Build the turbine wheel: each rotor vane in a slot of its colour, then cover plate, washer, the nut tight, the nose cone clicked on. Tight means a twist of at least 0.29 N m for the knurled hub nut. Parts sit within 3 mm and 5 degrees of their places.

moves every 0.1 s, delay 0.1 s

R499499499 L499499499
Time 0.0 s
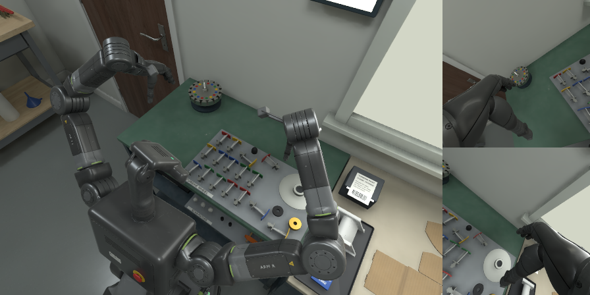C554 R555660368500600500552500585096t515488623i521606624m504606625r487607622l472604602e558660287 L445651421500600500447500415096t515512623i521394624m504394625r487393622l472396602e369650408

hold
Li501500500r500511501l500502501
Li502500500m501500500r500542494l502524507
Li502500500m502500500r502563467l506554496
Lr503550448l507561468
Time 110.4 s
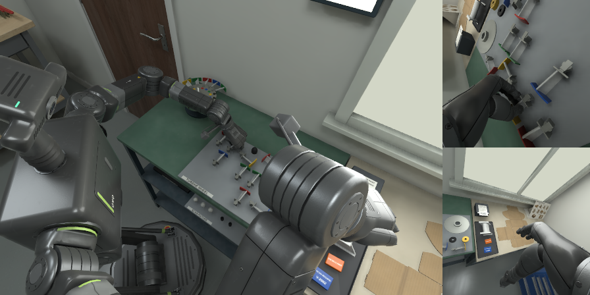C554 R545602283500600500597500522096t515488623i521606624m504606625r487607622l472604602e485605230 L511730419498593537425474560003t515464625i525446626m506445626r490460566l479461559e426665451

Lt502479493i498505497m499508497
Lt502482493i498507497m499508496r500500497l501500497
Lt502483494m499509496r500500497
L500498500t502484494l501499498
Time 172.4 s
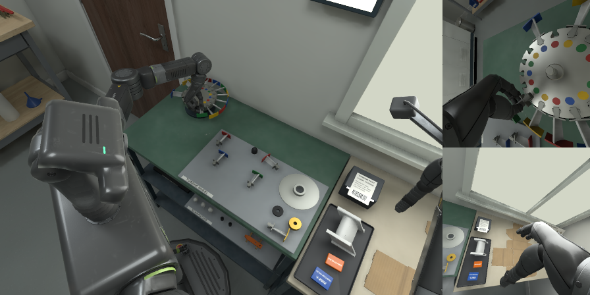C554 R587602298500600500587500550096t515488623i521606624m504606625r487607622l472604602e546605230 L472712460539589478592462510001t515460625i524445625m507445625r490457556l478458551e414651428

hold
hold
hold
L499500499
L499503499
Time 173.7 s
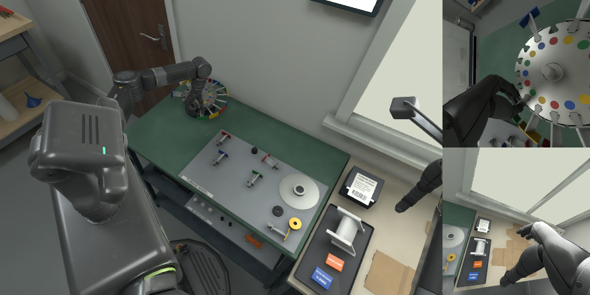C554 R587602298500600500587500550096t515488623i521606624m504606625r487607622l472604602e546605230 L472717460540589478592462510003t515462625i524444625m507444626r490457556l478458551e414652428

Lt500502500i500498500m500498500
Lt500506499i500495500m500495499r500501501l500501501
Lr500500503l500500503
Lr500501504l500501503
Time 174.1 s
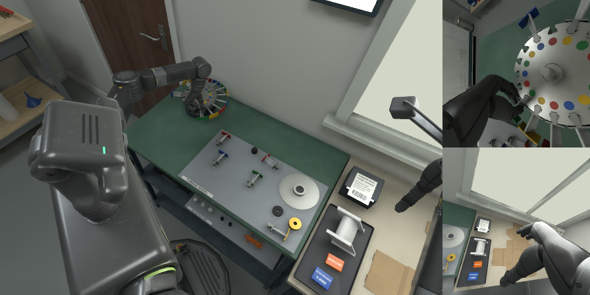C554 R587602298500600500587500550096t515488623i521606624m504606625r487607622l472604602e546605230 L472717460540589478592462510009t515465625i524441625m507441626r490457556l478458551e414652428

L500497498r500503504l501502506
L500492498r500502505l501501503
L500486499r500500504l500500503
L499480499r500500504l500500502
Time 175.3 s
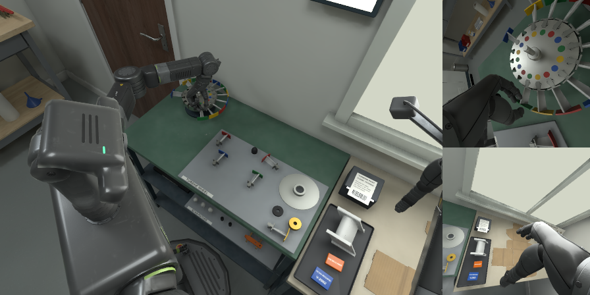C554 R587602298500600500587500550096t515488623i521606624m504606625r487607622l472604602e546605230 L476708455521590462584463461016t515469624i524438625m507438625r490460566l479461559e417649429

L513498487502545501500e504494501
L513498486502545500500
L513499485501545500500
L512499485501545500500
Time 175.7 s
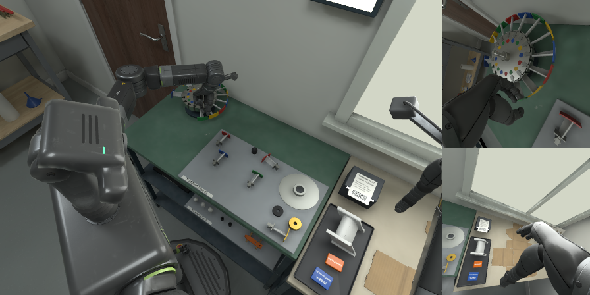C554 R587602298500600500587500550096t515488623i521606624m504606625r487607622l472604602e546605230 L481708450493591459541466416016t515469624i524438625m507438625r490460566l479461559e418647429

L512499485502545499500
L511499484502545499500
L511499483501545499500
L511499484501545498500e489496500
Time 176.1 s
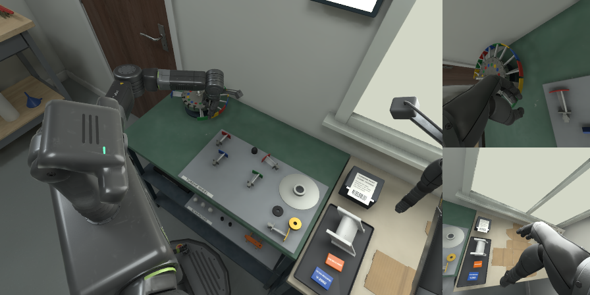C554 R587602298500600500587500550096t515488623i521606624m504606625r487607622l472604602e546605230 L486708445470592475480468408016t515469624i524438625m507438625r490460566l479461559e416647429

L510498485501545498500e488495500
L510498484500544498500e489496500
L509499484500544498500e489497500
L509499484500545498500
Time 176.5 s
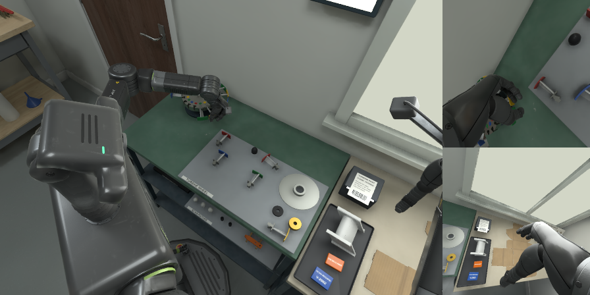C554 R587602298500600500587500550096t515488623i521606624m504606625r487607622l472604602e546605230 L490708439462593499427469439016t515469624i524438625m507438625r490460566l479461559e412646429

L508498484500545498500
L508498484499546498500
L507500485499545498500
L507507487499543499500
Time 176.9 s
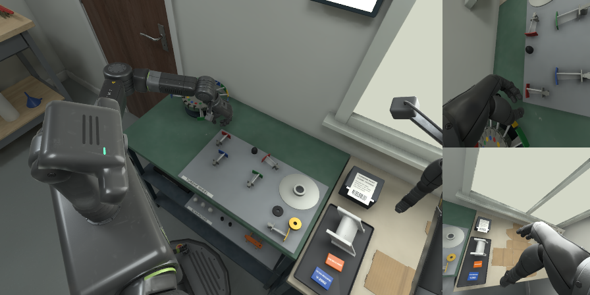C554 R587601298500600500587500550096t515488623i521606624m504606625r487607622l472604602e546605230 L495708433472594521404472498016t515469624i524438625m507438625r490460566l479461559e408645429

L506514488499539499500
L505521490499531499500
L503525493499522499500
L502523496499512499500
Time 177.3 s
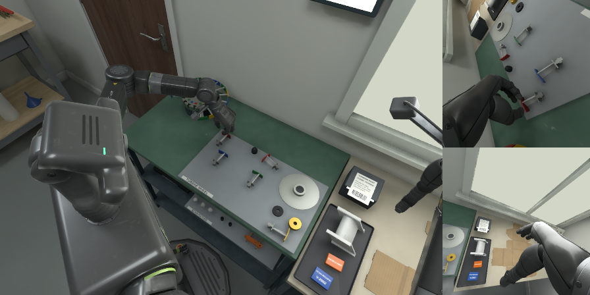C554 R587602298500600500587500550096t515488623i521606624m504606625r487607622l472604602e546605230 L498714429489594532418473550016t515469624i524438625m507438625r490460566l479461559e409648428

L500517499
L499509499
hold
hold
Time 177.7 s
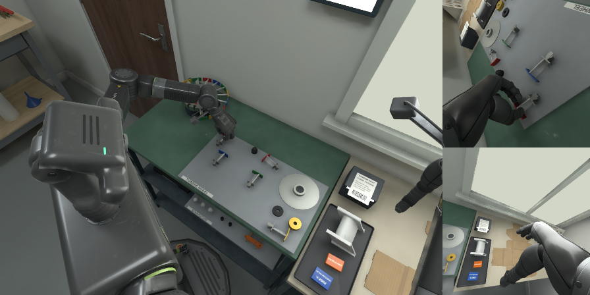C554 R587602298500600500587500550096t515488623i521606624m504606625r487607622l472604602e546605230 L499722428493595532423474559016t515469624i524438625m507438625r490460566l479461559e411651428

hold
L499504500e502498500
L499510500
L499514500
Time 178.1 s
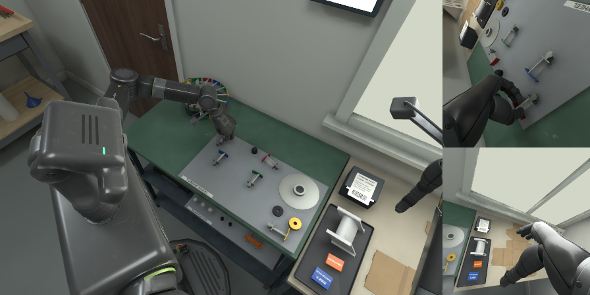C554 R587601298500600500587500550096t515488623i521606624m504606625r487607622l472604602e546605230 L499723428493595532423474559016t515469624i524438625m507438625r490460566l479461559e411650428

L499516499
L499512499
L500507499t500498500i500503500m499502500
Lt500495500i500505500m499504500
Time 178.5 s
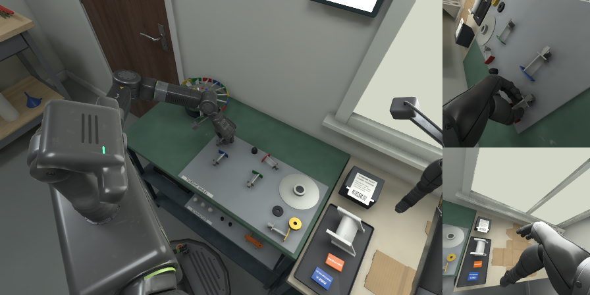C554 R587602298500600500587500550096t515488623i521606624m504606625r487607622l472604602e546605230 L499729428493595532423474559016t515469624i524438625m507438625r490460566l479461559e412652428

L499501499500501501500m500504500
Lt500496500i499505500m500504500
L499499499501499500500t500496500i500505500m500504500
Lt500496500i500505500m500504500
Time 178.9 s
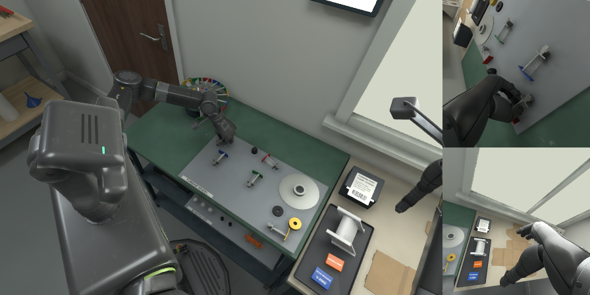C554 R587602298500600500587500550096t515488623i521606624m504606625r487607622l472604602e546605230 L499730428492595532424474559005t515464624i524444626m506443625r490460566l479461559e413653428

Lt500501500i500501500m500505500
Lt500496499i499503499m500501499
Lt501490497i498505498m500503498r500500498l500500498
Lt502483494i498507497m499504497r500500497
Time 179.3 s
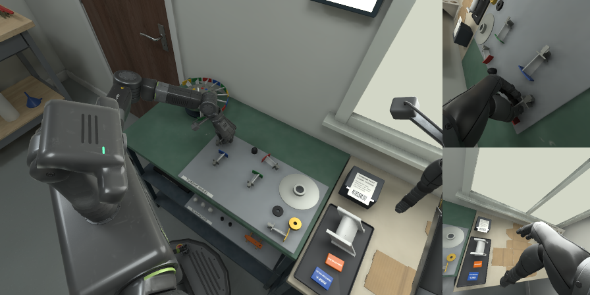C554 R587602298500600500587500550096t515488623i521606624m504606625r487607622l472604602e546605230 L499730428492594532423474558003t515464625i524446626m506445625r490460566l479461559e413653428

Lt502483494i498508497m499506497l501500497
L500497500i498509497m499507497r500500497
L500491500r500500497l501499497
L499483500500499499500r500500497
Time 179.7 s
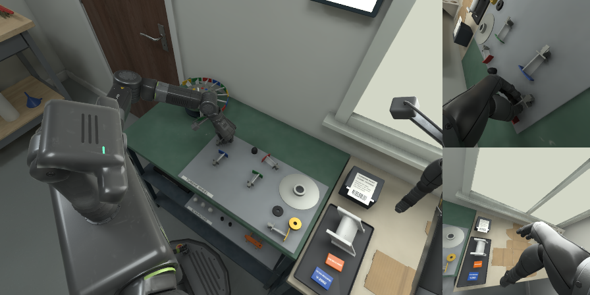C554 R587602298500600500587500550096t515488623i521606624m504606625r487607622l472604602e546605230 L499729428492594532423474558001t515461624i524446626m506445625r490460562l479461556e413653428

L498472501500495499500r500500497l500500498
L496464503500488500500r500500497l500500498
L492460507500477500500
L489461510500468500500
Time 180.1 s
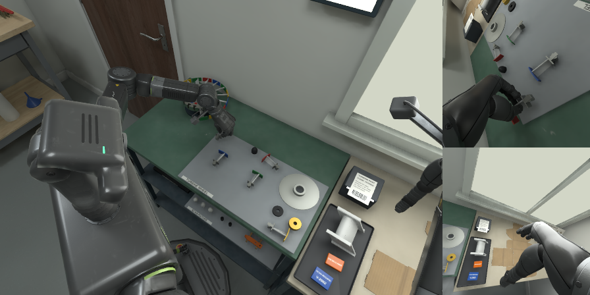C554 R587602298500600500587500550096t515488623i521606624m504606625r487607622l472604602e546605230 L498717429488594531416474548001t515462624i523446626m506445625r491460559l479460553e410649428

L487469513500461500500r499499498l500499499
L486478514500456501500
L485488515500454500500
L485494516500454500500r500498499l500499499e498497500
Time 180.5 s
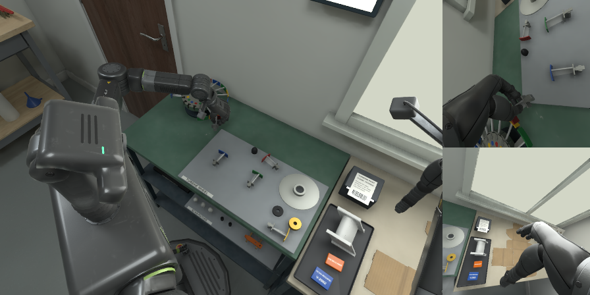C554 R587601298500600500587500550096t515488623i521606624m504606625r487607622l472604602e546605230 L491706435473594519404474494001t515462624i523446626m506445625r490459557l479459552e404645428

L485499515500455500500e501496501
L485499516500455500500
L484498516500455500500
L483498515500455501500
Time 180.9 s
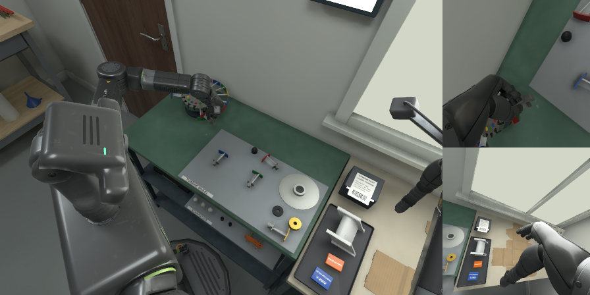C554 R587602298500600500587500550096t515488623i521606624m504606625r487607622l472604602e546605230 L485706441468595498428474436001t515462624i523446626m506445625r490458556l478458551e404644428

L483499515500454501500
L483499515500455500500
L482499515500455500500
L482499515500455501500
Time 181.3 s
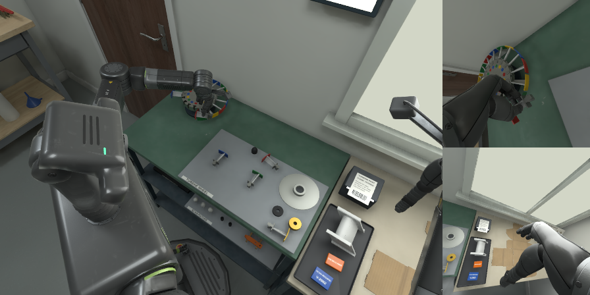C554 R587601298500600500587500550096t515488623i521606624m504606625r487607622l472604602e546605230 L478706447476594478483474405001t515462624i523446626m506445625r490458556l478458551e406645428

L482498515500455501500
L482498514500455501500e505500500
L481498514501455500500e503499500
L481498513501455500500e502500500
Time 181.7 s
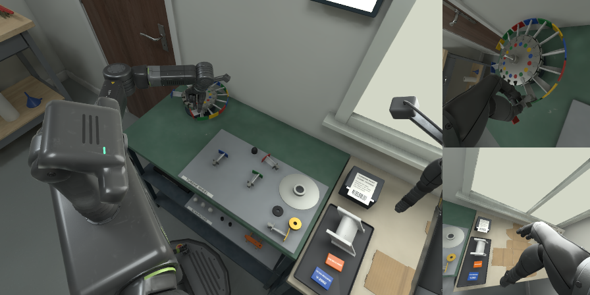C554 R587601298500600500587500550096t515488623i521606624m504606625r487607622l472604602e546605230 L471706453494594467545473415001t515462624i523446626m506445625r490458556l478458551e408646428

L481499512500456500500t501485495e501502500
L483499512500459500500e501501500
L486501510500466501500e502501500
L489504507500474501500
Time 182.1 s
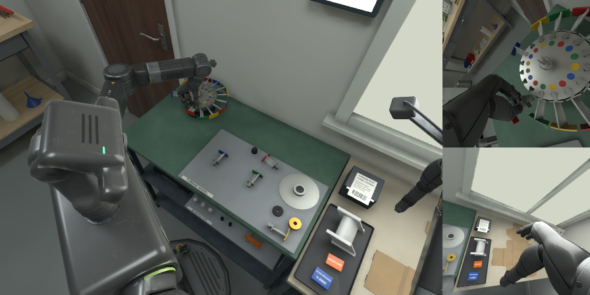C554 R587602298500600500587500550096t515488623i521606624m504606625r487607622l472604602e546605230 L464706459514594470587474458001t514462624i523446626m506445625r490458556l478458551e409646428

L493507503500485500500
L497508500500493500500
L499505499
hold
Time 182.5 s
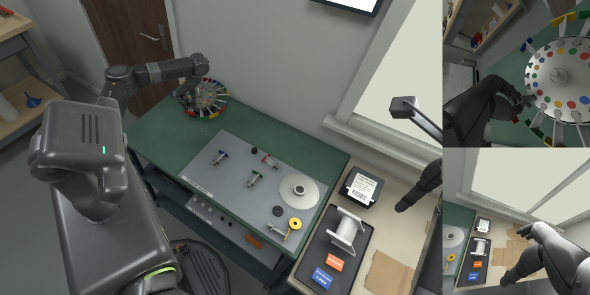C554 R587601298500600500587500550096t515488623i521606624m504606625r487607622l472604602e546605230 L462710461519594473593474476001t514462624i523446626m506445625r490458556l478458551e409647428

hold
hold
L499500499500498499500
L499501499500497498500
L499502499500498498500
